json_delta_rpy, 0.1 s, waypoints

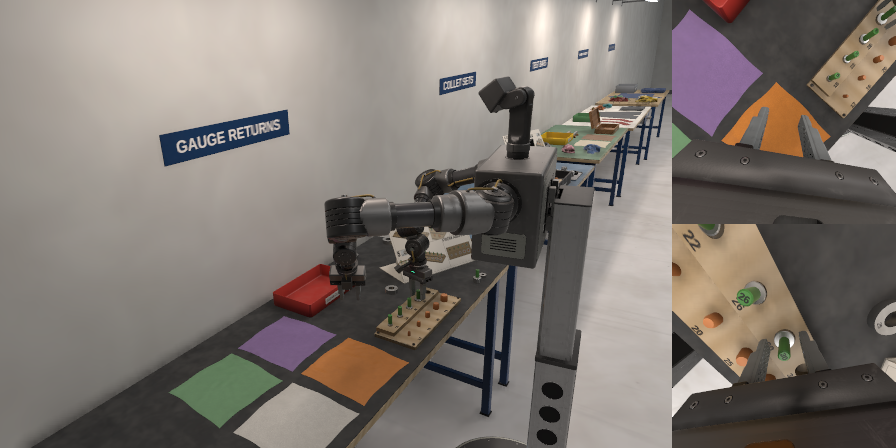R 398 -131 56, -1 0 -100, 91 -41 -1, 42. L 503 233 213, 12 -33 -94, -94 -35 0, 42. Base. Camera -165 1491 985, 46 -82 -34, -88 -47 -5

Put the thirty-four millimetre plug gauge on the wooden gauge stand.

{"right": {"position": {"x": -0.2, "y": -0.1, "z": 0.1}, "rotation": {"roll": 0.0, "pitch": -0.4, "yaw": 0.0}, "grip": 0.44}, "left": {"position": {"x": 0.2, "y": 0.3, "z": 0.6}, "rotation": {"roll": 0.1, "pitch": 0.0, "yaw": -0.6}}}
